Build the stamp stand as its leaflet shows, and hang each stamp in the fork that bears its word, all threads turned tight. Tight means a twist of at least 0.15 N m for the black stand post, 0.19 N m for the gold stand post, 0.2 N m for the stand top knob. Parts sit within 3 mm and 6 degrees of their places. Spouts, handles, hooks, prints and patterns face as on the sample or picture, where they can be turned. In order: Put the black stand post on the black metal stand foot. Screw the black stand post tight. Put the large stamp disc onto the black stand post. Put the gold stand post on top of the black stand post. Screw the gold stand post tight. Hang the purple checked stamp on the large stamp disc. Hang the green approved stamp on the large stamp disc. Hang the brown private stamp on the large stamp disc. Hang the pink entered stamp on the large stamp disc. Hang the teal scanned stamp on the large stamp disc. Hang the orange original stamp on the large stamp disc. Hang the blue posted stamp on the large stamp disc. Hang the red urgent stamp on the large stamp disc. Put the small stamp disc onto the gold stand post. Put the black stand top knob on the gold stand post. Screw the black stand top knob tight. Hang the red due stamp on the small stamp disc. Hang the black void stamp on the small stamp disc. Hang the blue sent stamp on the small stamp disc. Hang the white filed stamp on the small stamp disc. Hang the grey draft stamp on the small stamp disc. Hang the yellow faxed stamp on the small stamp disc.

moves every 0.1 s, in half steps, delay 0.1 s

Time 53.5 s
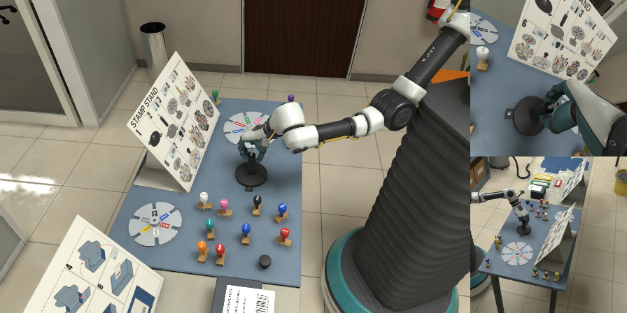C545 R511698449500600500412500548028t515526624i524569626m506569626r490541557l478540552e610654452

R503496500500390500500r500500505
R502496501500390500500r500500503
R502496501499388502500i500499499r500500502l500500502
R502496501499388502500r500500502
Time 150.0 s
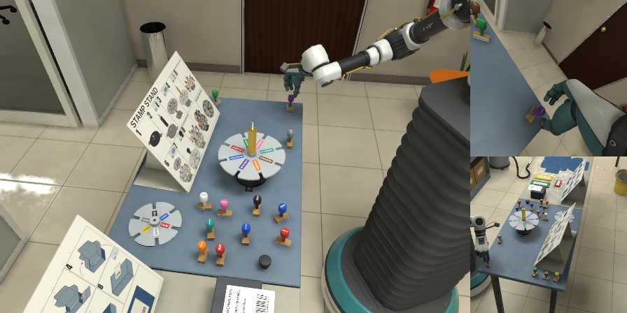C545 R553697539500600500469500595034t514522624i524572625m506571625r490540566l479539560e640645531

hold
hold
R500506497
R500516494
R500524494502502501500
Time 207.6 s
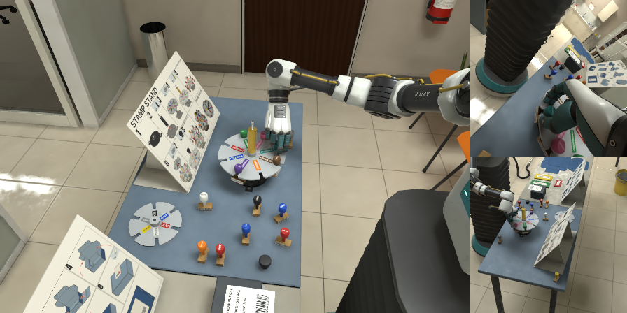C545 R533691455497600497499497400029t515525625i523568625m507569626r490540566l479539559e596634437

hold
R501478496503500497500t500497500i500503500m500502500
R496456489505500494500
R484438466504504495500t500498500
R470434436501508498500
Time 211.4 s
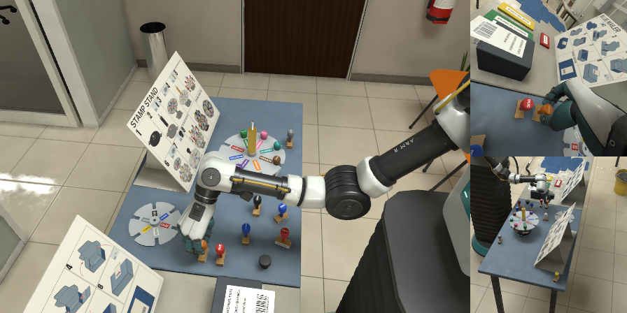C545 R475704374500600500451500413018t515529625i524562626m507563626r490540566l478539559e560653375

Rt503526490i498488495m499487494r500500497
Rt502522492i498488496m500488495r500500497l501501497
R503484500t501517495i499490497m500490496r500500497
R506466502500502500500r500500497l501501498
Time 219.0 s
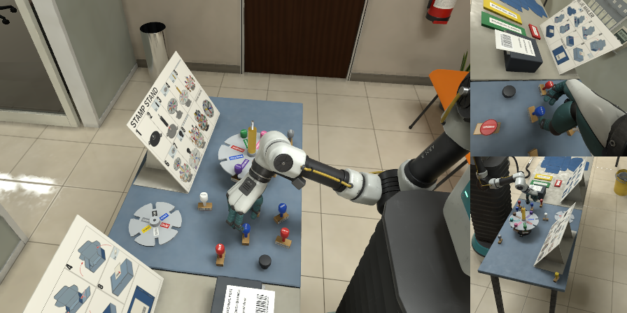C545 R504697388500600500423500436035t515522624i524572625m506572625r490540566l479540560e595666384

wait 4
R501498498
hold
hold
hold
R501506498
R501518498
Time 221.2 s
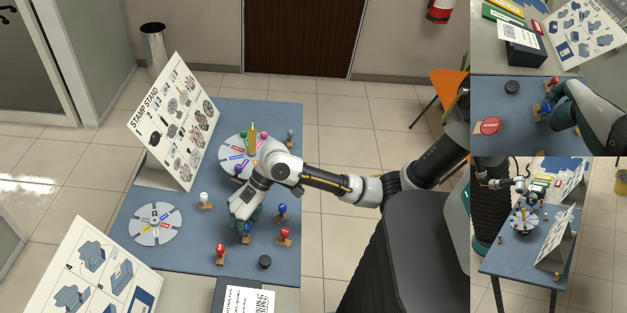C545 R505705388500600500423500436014t516534623i524563625m505562624r490540563l479539557e596667383

R496468502i497484494m500485493r500500497l500500498
R486446514r500500497l500500498
R470430535500498500500l500500498
R451426558500494500500r500501497l500501498
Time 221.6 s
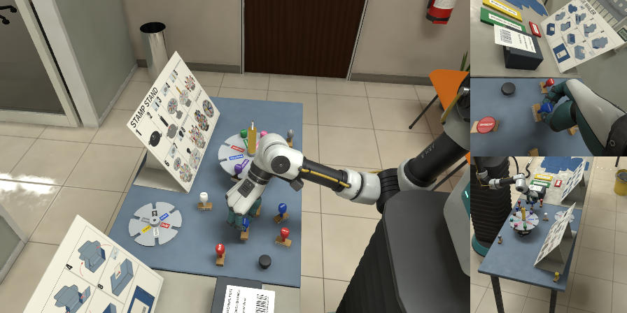C545 R503698389500600500423500436014t516534623i524563625m506563624r490540560l479539554e595666385

R436434579500492500500
R429450592500490500500
R425460599500486500500i497483494r500501499l500501499
R432472600500482500500
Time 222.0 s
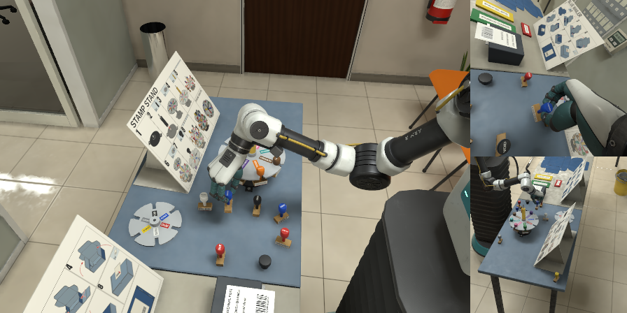C545 R490687406500600500427500431014t516534623i524563625m506563624r490541557l479540552e581658400

R448484597499480502500
R461494593500480503500r499501499l500501499
R475500586502480501500
R485504577502482501500
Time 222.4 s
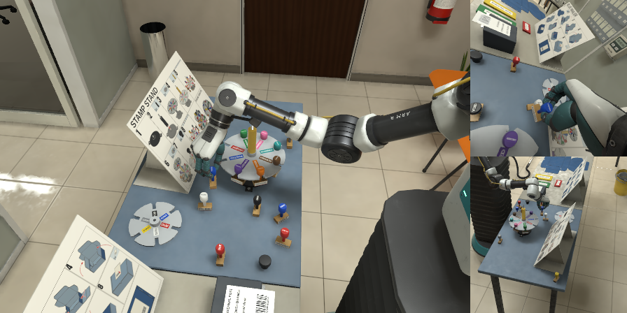C545 R480684425500600499438500422014t516534623i524563625m506562624r490542556l478542551e565644410

R496508567500484500500
R504510561502486501500
R513510547503488500500
R515508528503492500500
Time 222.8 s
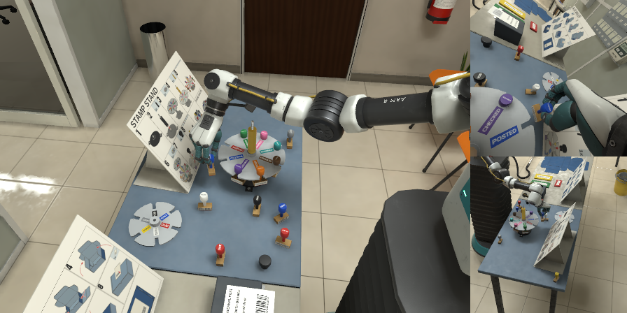C545 R479687439500600499447499415014t516534623i524563625m506562624r490542556l478542551e553630415

R515502513
hold
R507498498500500500500
hold
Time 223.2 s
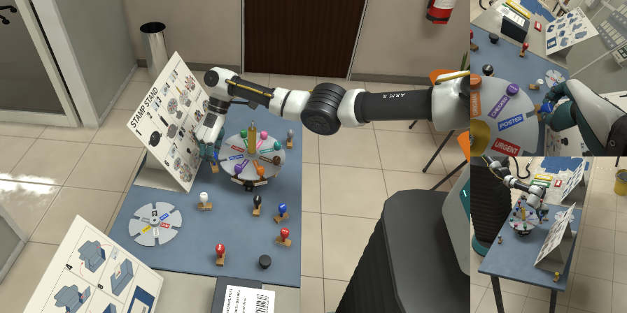C545 R481688442500600500449500414014t516534623i524563625m506562624r490542556l478542551e551626416

hold
hold
hold
R507494495
R508494494t502528487r500501500
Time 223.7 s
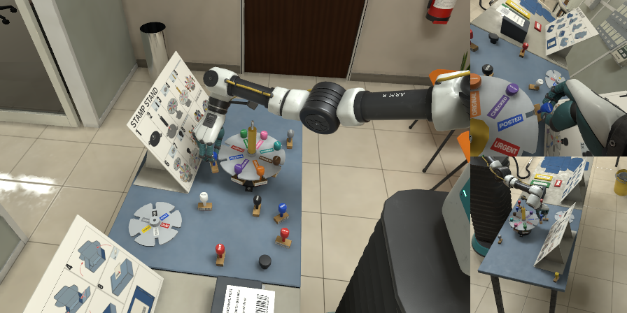C545 R480688442500600500449500414014t516534623i524563625m506562624r490542556l478542551e551625416

hold
hold
hold
R511496499499498502500
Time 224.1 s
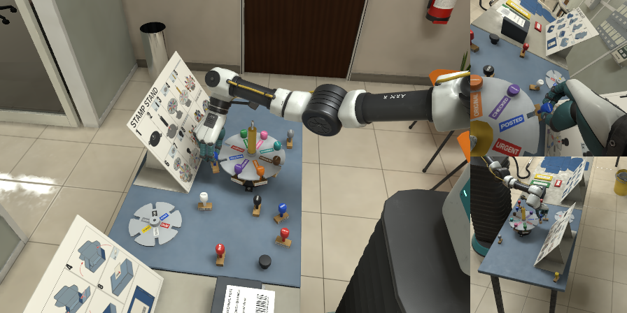C545 R481688442500600500449500414014t515534623i524563625m506563624r490543556l478542551e552627416

R519496503496494502500
R526496506
R528494507
R530498504
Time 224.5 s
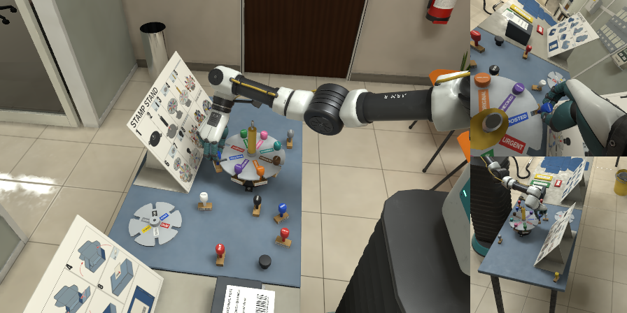C545 R484688443499600498451498413014t515534623i524563625m506563624r490543556l478542551e554627418

R529498503
R524502502
R519504503
R511506499
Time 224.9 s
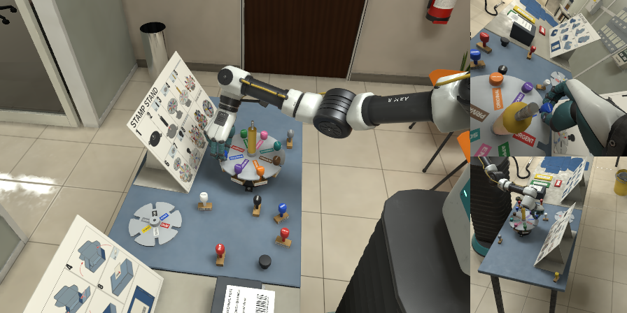C545 R489689444499600498451498413014t515534623i524563625m506563624r490543556l478542551e560632420

R507506498499498502500
R503504497
R503504497500500500500t501522492i498487496m500488495
Rt500508498i499495499m500496499
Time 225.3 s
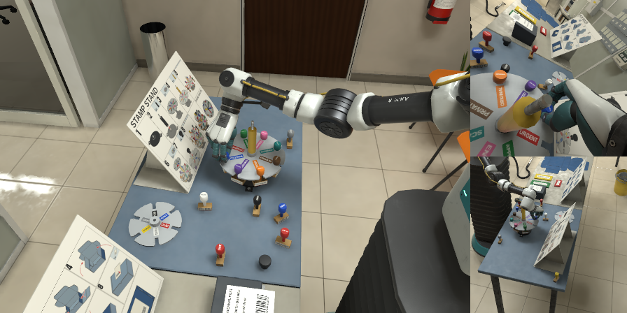C545 R490691444499600497452497412014t515534623i524563625m506563624r490543556l478542551e561633420

Rt500499500i500501500m500501500
R504500498t500497500i500503500m500503500
Rt500496500i500504500m500504500
Ri500503500
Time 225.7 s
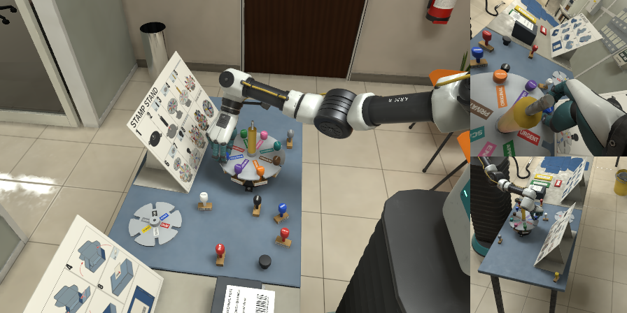C545 R490691444499600497451497413020t515531623i524566625m506566625r490543556l478542551e561633420

hold
Ri500499500m500500499
hold
Rt501498500
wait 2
R502476494503500500500t500494500i500503500m500503501r500499502l500499501
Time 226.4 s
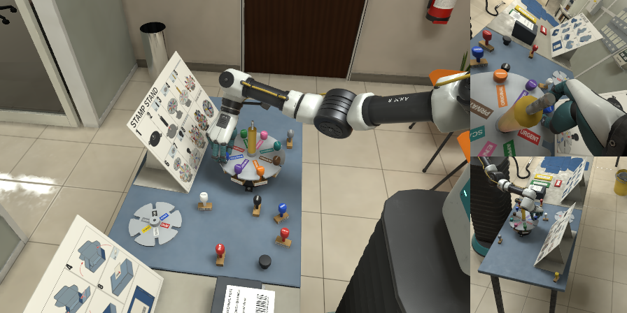C545 R490691445499600498451497413024t516528623i524567625m506567624r490543556l478542551e561633420

R506456490504500498500t500493500i500504500m500504501r500498504l501497503
R517446473504498498500t500495501r500499503l500499504
R534448453503494500500t500499501r500499506l500499503
R548454433500492500500i499501500m501501500l500501504
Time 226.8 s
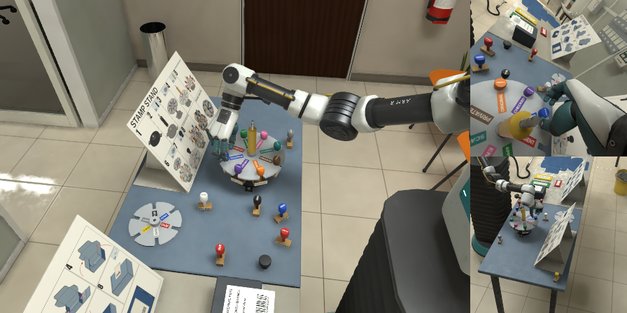C545 R491684442500600500452500412034t515521624i524571625m506571625r490541560l478540554e565636421

R561464415500488500500r500499505
R571478400498486499500r500500502l501500502
R574492393498484499500r500500502
R575502388498484499500r500500501l500500501
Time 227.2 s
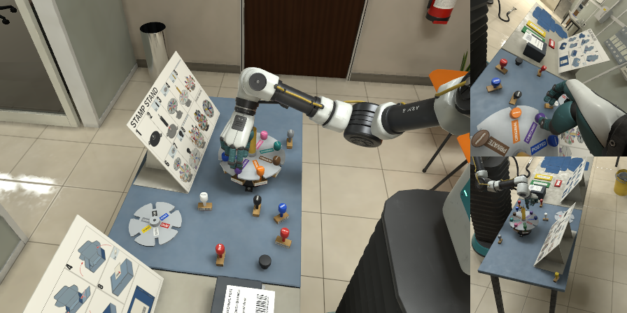C545 R504678425500600501460501409034t515522624i523571625m507571625r490540565l478540558e581644423

R575510388498484499500l500500501
R572520389497484500500
R571530390497484500500
R566538396498484499500l501499501
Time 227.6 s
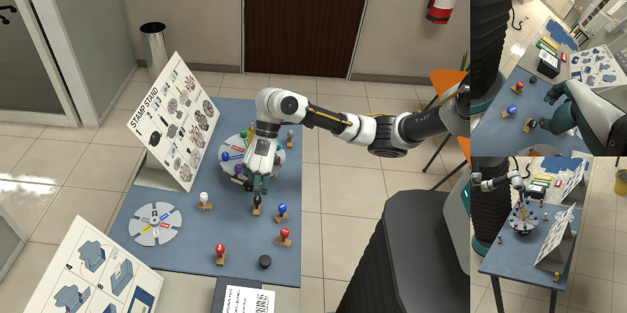C545 R518681403500600500470500405034t515522624i523571625m507571625r490540566l478540559e597652420

R559546408500486500500
R546550424500488500500
R531548448500492500500
R520542467498494499500
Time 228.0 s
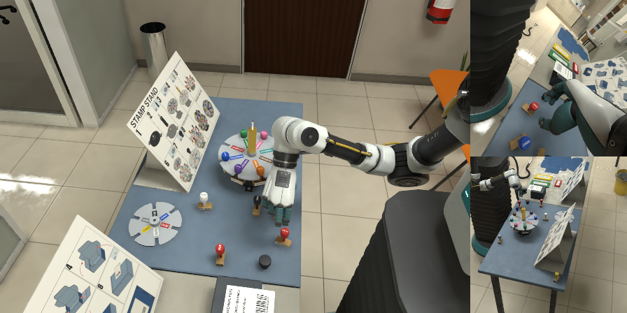C545 R529691386499600500478500402034t515522624i523571625m507571625r490540566l479539560e606662404

R510532485
R502518494
hold
hold
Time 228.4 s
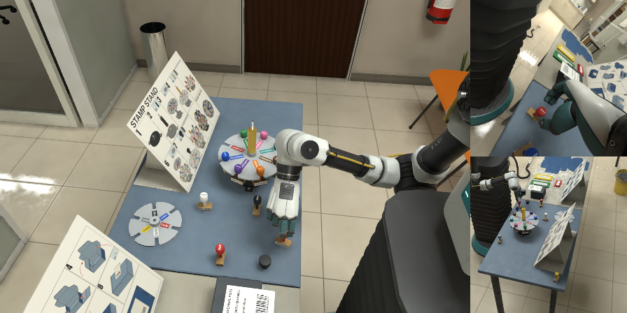C545 R531697384500600499480499402034t515522624i523571625m507571625r490540566l479539560e608664396

R500498497
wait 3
R498498499
R494500500
hold
hold
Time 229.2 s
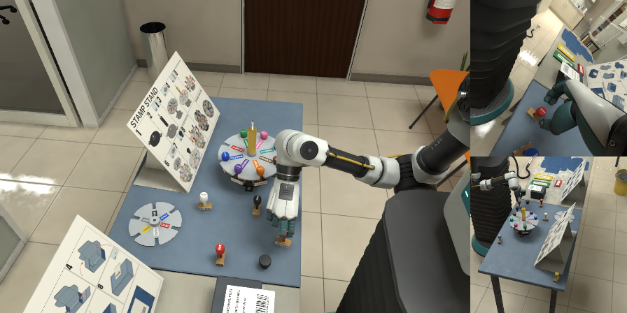C545 R531697384500600499480499402034t515522624i523571625m507571625r490540566l479539560e608664396

hold
R498508499
R498518499503500500500
R500526497
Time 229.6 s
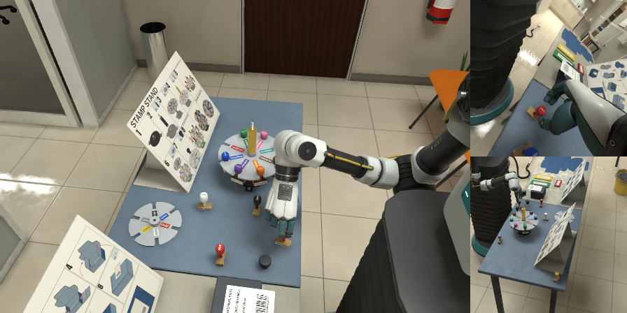C545 R530698384500600500480500402034t515522624i523571625m507571625r490540566l479539560e608665396

R500526497t500506500i500495500m500495500
R500522497t500503499i500498500m500499500
R498514499t501514497i500494499m499494499r500500498l500500498
R498508499t499504500i500496500m500496500r500500499l500499500
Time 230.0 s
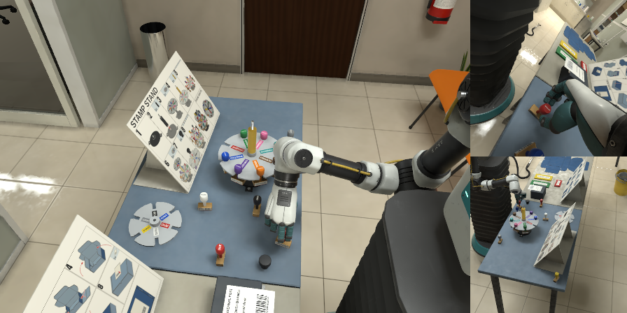C545 R530703384500600500480500402027t516526624i523568625m507569625r490540566l479539559e608665393

R498504499t499500501r500500501l500500501
Rt499494502i500503501m500497501r500500501l500500501
Rt500496500m500496500
Rt500504499i500498499m500499499
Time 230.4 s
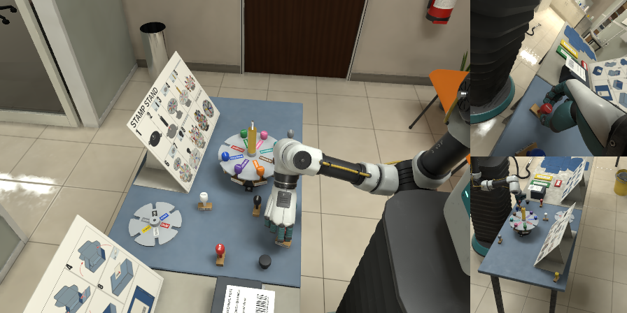C545 R530705384500600501480501402023t515527625i523567626m506564625r490540566l479539560e608666392

R501498498t502519495i499489497m500494497r500500498l500501498
Rt500504500i500495500m500498500r500501500l501500500
R498488499t500502500i500500501m500499500
R495470503500502500500t501515495i499493498m499493497r500500498l500500499
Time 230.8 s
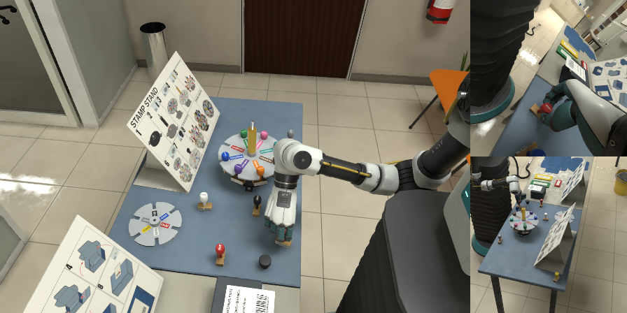C545 R530705384500600500480500402018t515530624i524564625m506562625r490541566l479539559e608666392

R482448516500510500500t503528488i498487495m499487494r500500497l500500497
R465432533500520500500t504531486i498485494m499485493r500500497
R443426549500530500500t504531486i498483494m499484493r500500497l501501497
R430430562500540500500t503530487r500500497
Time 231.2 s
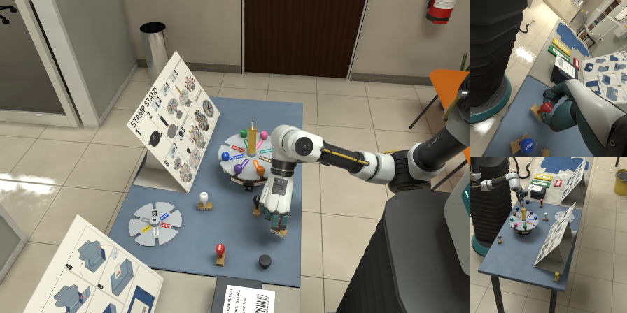C545 R526694389500600501471501404014t516534623i524564625m505561624r490541563l479539556e606663399

R420436571500546500500t503529487r500500497l501501498
R414442574500548500500i496482493m501487494r500500497l500500498
R411450575500550500500t503526488m501488494l500500498
R409460575500552500500t502525490i496483494m501489495r500501497l500500498
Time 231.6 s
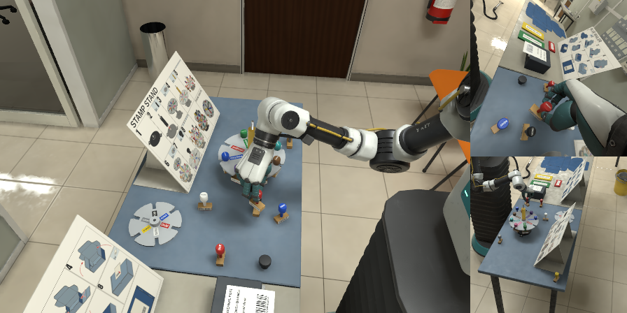C545 R510682403501600500444500417012t516535623i525565625m504559624r490540559l479540553e597657411

R409470580502554501500t502524490m501490495l500501498
R412480583502554501500t502523491i496484494
R417488590502554501500t501521491m501491495r499501499l500501499
R422494596502554501500t501521492i496484495m501491496
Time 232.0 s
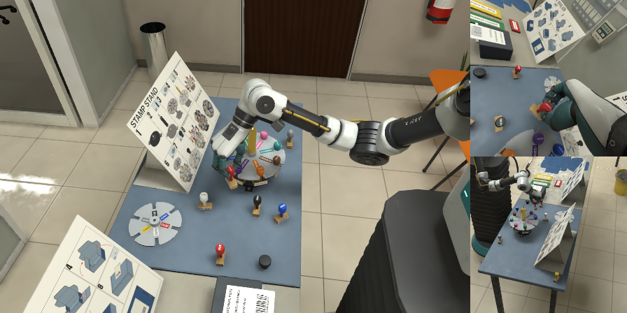C545 R492677420501600499418500443013t516534623i525565625m505559624r490541557l479541551e584652414

R434500604502554501500t501520492r500501499
R446504608502554501500t501523491i496483494m500490495r500501499
R460510613504554501500
R473514616504558501500t500522492
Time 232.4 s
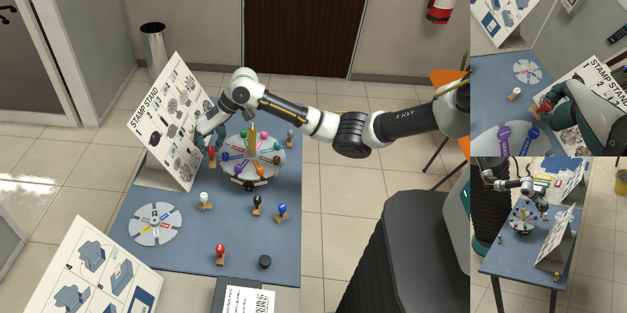C545 R479678441501600499403500477013t516535623i524566625m505559624r490543556l478542551e573646415

R494522607503558500500
R514530592502556501500
R530536564503546500500
R540534536503534500500
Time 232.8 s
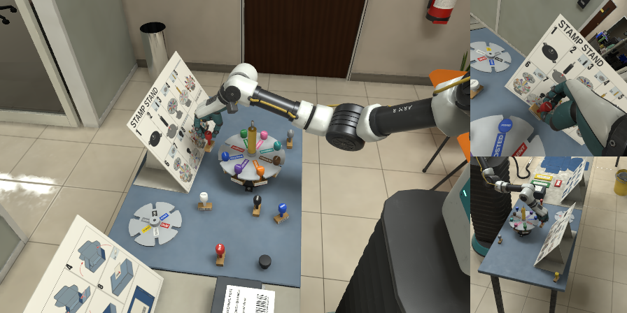C545 R478683461500600499401500515013t516534624i524566625m504559624r490543556l478542551e569642418

R539526512503522500500t500521491m501491495
R530514499t498513495i498487496m502494497r500501500
R517506496m502495497
R507500495t498515495m501494497
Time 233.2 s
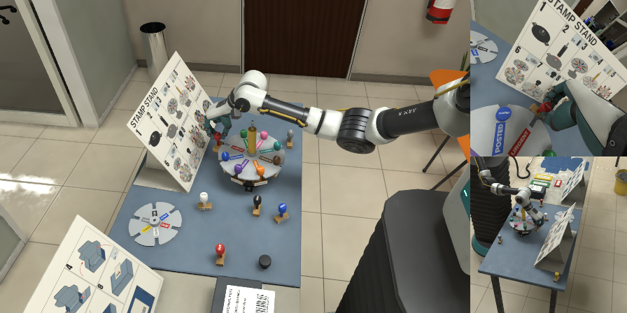C545 R484688464500600500404500528014t515533624i524565625m506560624r490543556l478542551e576645418

R503498497500500500500t502518494
hold
Rt504519493
Ri498488496
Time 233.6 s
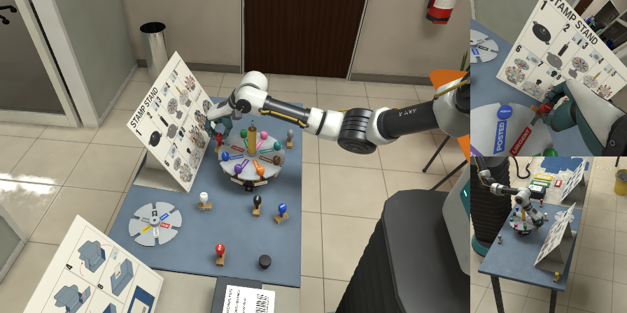C545 R484688464500600500404500528014t513533623i524564625m506560624r490543556l478542551e577646419

hold
R503494497t504519493m500492497
R504494495
Rt504520493
hold
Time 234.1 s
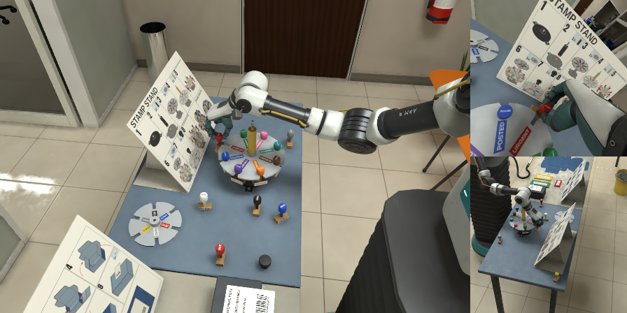C545 R485688464500600500404500528014t513533623i524564625m507560624r490543556l478542551e577646419

hold
R503496500499516502500t504518494m499493497
R503496503499530502500
R504496501497536503500
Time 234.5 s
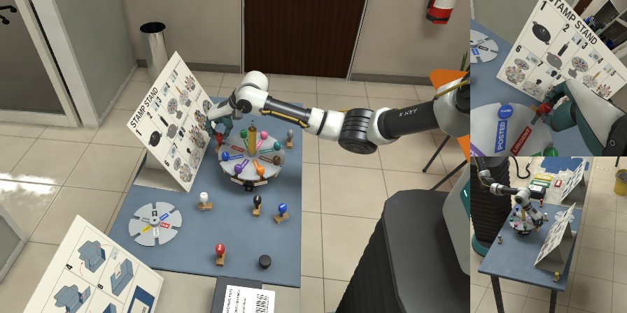C545 R485688464500600500405500531014t514533624i524564625m507560625r490543556l478542551e577646418

R504496498499532502500
R509496495
R513496490500504500500
R520496488500502500500
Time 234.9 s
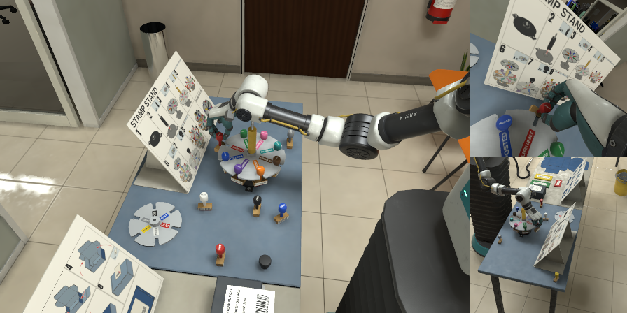C545 R485688464499600499414500550014t514533624i523564625m506559624r490543556l478542551e578648416

R526496485499508502500
R526496485
R523500485500504500500
R519502490t505518494m500494497
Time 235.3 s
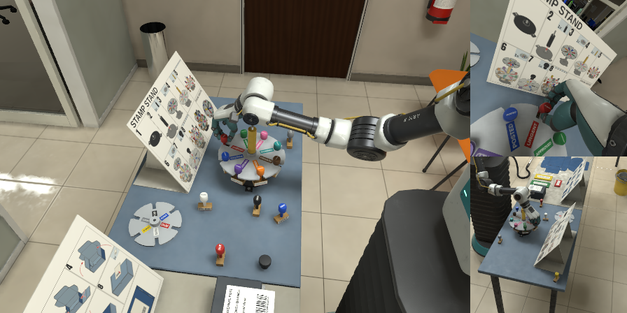C545 R490688462498600498415499553014t514533624i523564625m506559624r490543556l478542551e583650416

R515504492
R508506494
R504506495
R503506497
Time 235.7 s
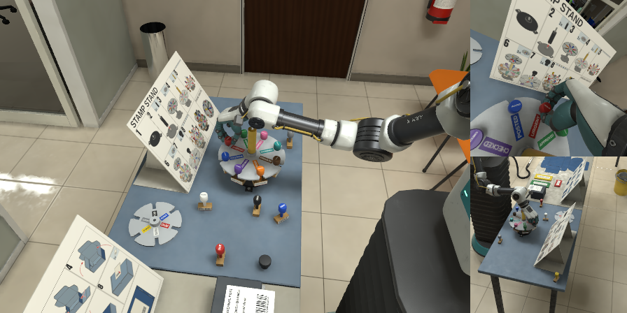C545 R492689461498600498416500554014t516532624i524564625m506559624r490543556l478542551e587652416

R503506497t502514495i498491497m500496498
Rt501505499i499497499m500499499
Rt500499500i500501500m500501500
Rt500497500i500503500m500503500
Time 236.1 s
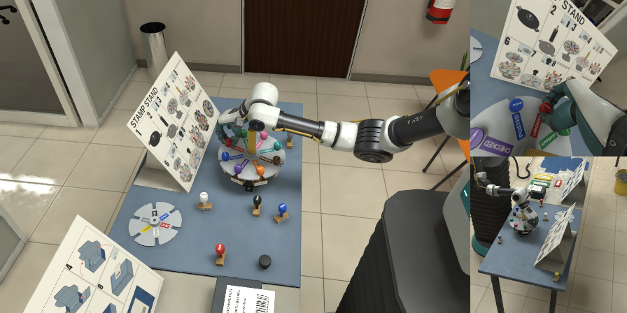C545 R493691461498600498416500554015t516532624i523565625m507559624r490543556l478542551e587652416

Rt500495500i500504500m500505500
Rt500494500i500505500m500508501r500498503l500499504
Ri500502500r500499503l500499503
Ri500499500r500498506l501498506
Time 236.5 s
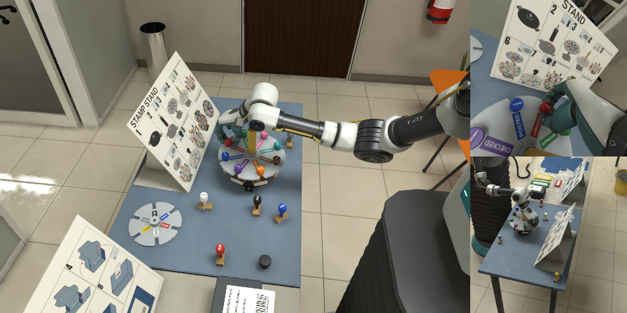C545 R493691461499600498416500554025t516527624i523570625m507565624r490543557l478541552e587652416

Rr500499504l500499503
Rr500500502l500500503
Rr500500502l500500502
Rl501499502
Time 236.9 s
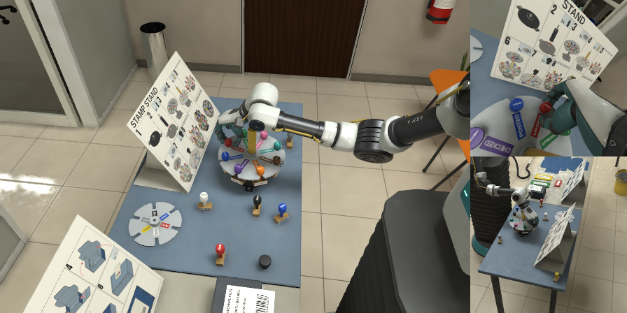C545 R493691461499600498416500554029t515525624i523569625m507569625r490541563l478540558e587652416

Rr500500502l501500501
Rr500500502l501500501
R498496496500492500500l500500501
R496492492500474500500r500499501
R496492492500470500500t500503500i500496500m500495500r500499501
R498492493500480500500
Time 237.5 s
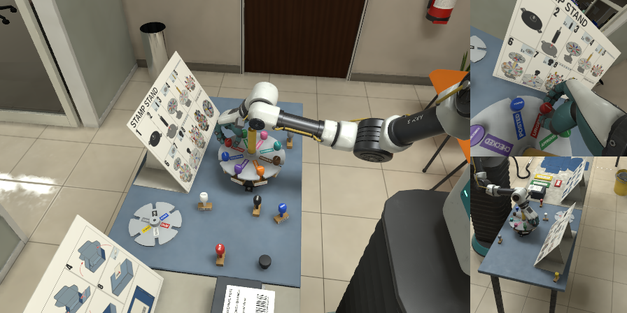C545 R492691460499600498412500548029t515525624i523569625m507569625r490541565l479539560e587651417

Rt500503500i500496500m500495500
Rt499503500i500496500m500496500
R503496497m499500500
Rt500503501m500501500
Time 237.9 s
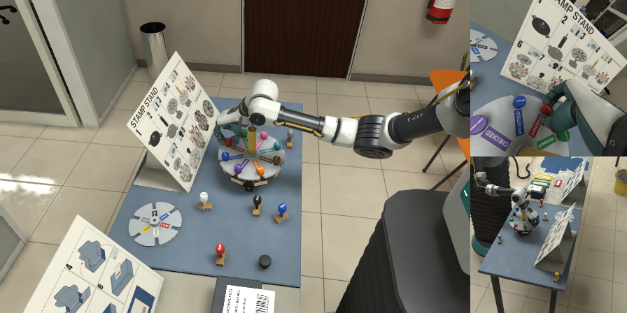C545 R492691460499600498408500540020t515528624i523564625m507563625r490540566l479539560e587650418

Rt500501500i500499500m500498499
Rt501504499i500497499m500494498r500500498l500500498
R501498498500496500500m500495499r500500497l501500497
R501498498500490500500t500505499i500496499m500495499r500500497
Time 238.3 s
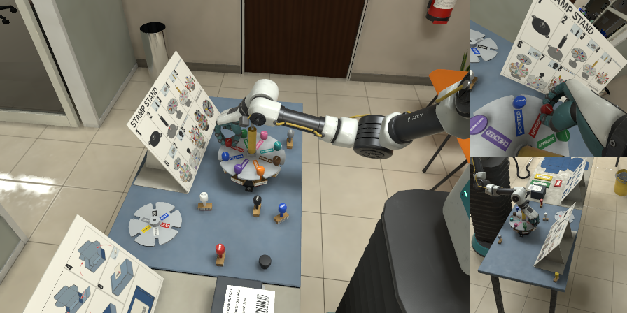C545 R492690460499600498408500540018t515530624i524563625m506563625r490540565l478539559e587650418

R501496498500484500500r500500497l501501497
R502496501500482500500t500506499r500500497
R502496501500486500500r500500497l500500498
Rt500506498i499497499r500501498l500500498
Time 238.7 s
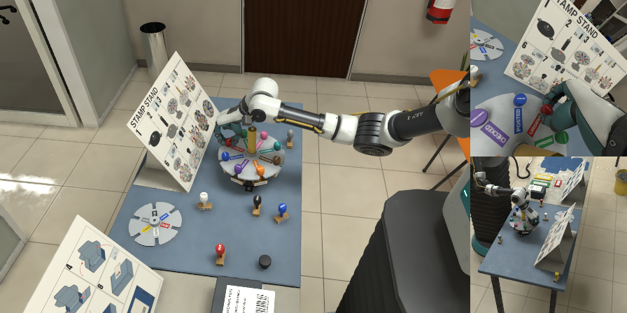C545 R492691460499600498405500531017t515530624i524562625m506562625r490540561l479540555e587649420

Rt500503499i499498499m500498499l500500499
Rt500499500i501500500m500500499r500500501l500500501
Rt500498500i500502500m500502500
Rt500496500i500505500m500504500
